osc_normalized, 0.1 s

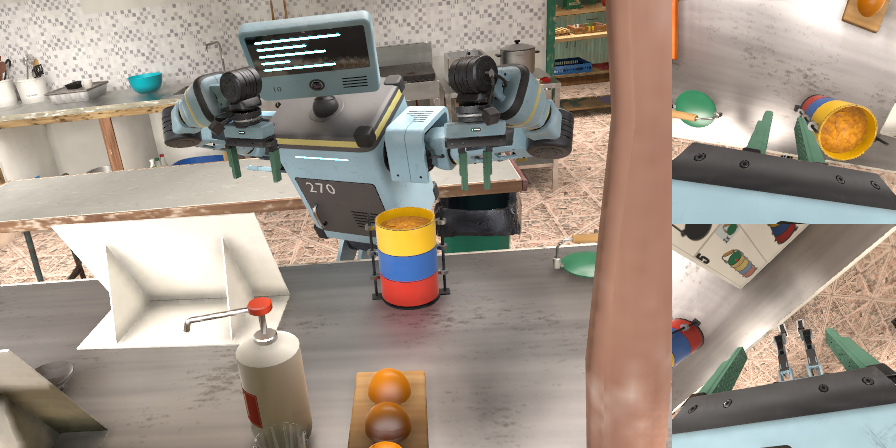R 432 -1 254, 0 0 -100, 0 -100 0, 110. L 370 505 250, 18 7 -98, 46 -89 3, 32. Base. Camera 1458 906 659, -76 -52 -38, -52 85 -11

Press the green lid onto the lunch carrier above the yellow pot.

[0.000, 0.000, 0.000, 0.000, 0.000, 0.000, -1.00, -0.030, 0.037, -0.007, -0.011, 0.016, 0.047, 0.42, 0.000, 0.000, 0.000]
